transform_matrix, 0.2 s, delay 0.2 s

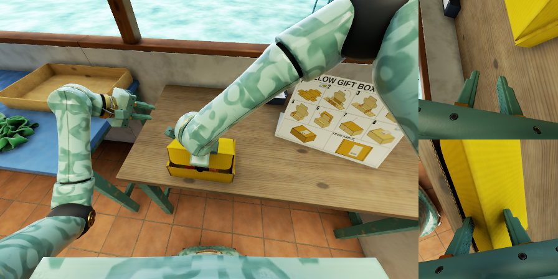R 423 17 149, 38 -4 -93, 92 -12 38, 48. L 558 218 208, 52 -58 -63, -44 44 -78, 30. Base. Head 0 52. Camera 144 1 579, 62 0 -79, 0 -100 0
right matrix: 0.127 0.917 0.378 0.423 0.992 -0.122 -0.037 0.017 0.012 0.379 -0.925 0.149; gripper: 0.048
left matrix: -0.726 -0.444 0.524 0.558 -0.687 0.441 -0.578 0.218 0.026 -0.780 -0.625 0.208; gripper: 0.030
base: 0.000 0.000 0.000
head: 0.001 0.908

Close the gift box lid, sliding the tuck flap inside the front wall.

right matrix: 0.126 0.858 0.497 0.415 0.992 -0.113 -0.057 0.017 0.007 0.500 -0.866 0.129; gripper: 0.063
left matrix: -0.715 -0.430 0.551 0.570 -0.698 0.408 -0.588 0.211 0.028 -0.805 -0.592 0.207
